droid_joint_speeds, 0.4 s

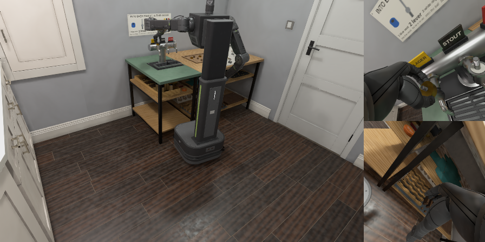R joints -40 13 0 85 0 -12 0, 164 -299 601, -7 -18 -98, 99 13 -10, 81, tips 13 -10 103, 18 89 104, 3 90 105, -11 90 102, -24 88 86. L joints 83 40 -95 90 47 -73 83, 620 204 999, 0 0 -100, -92 -39 0, 29, tips 13 -17 104, 20 -59 105, 6 -59 105, -8 -36 47, -19 -35 43. Torso joints 800. Base. Camera -1463 990 1515, 74 -39 -55, -44 -90 5

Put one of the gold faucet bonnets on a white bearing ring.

[0.00, 0.00, 0.00, 0.00, 0.00, 0.00, 0.00, 0.00, 0.000, 0.000, 0.000, 0.000, 0.000, 0.000, 0.000, 0.000, 0.000, 0.000, 0.000, 0.000, 0.000, 0.000, 0.000, 0.00, 0.00, -0.02, -0.01, 0.00, 0.01, 0.01, 0.82, 0.000, 0.000, 0.000, 0.000, 0.000, 0.000, 0.000, 0.000, 0.000, 0.000, 0.000, 0.000, 0.000, 0.000, 0.000, 0.000, 0.000, 0.000, 0.000]
